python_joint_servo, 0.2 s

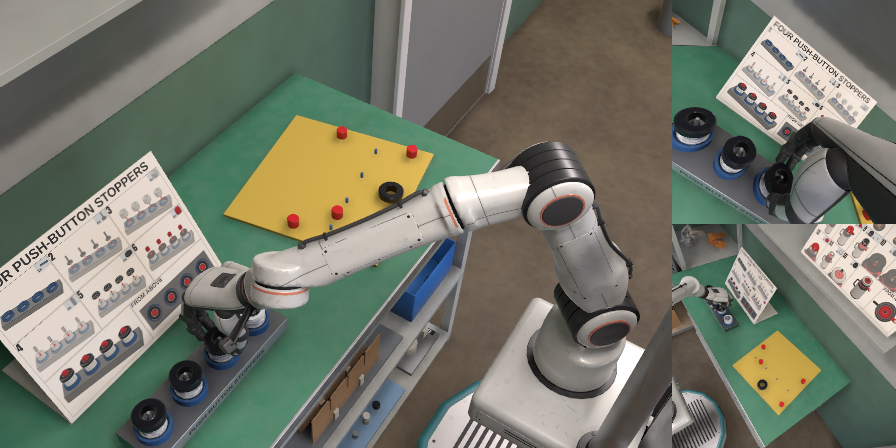R joints -43 20 95 -53 49 56, 601 396 88, 3 0 -100, 100 0 3, 48, tips 21 30 176, 34 99 178, 8 100 178, -14 61 80, -31 59 72. Torso joints 373. Base. Camera 15 884 1201, 38 -56 -74, -83 -56 0
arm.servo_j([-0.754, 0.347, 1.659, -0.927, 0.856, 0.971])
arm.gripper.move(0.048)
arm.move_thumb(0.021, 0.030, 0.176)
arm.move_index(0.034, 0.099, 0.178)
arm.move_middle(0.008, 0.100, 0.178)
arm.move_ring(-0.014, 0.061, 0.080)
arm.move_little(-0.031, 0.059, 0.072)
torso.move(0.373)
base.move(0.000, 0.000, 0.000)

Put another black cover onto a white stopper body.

arm.servo_j([-0.753, 0.347, 1.659, -0.926, 0.855, 0.971])
arm.gripper.move(0.045)
arm.move_ring(-0.015, 0.062, 0.079)
arm.move_little(-0.030, 0.059, 0.073)
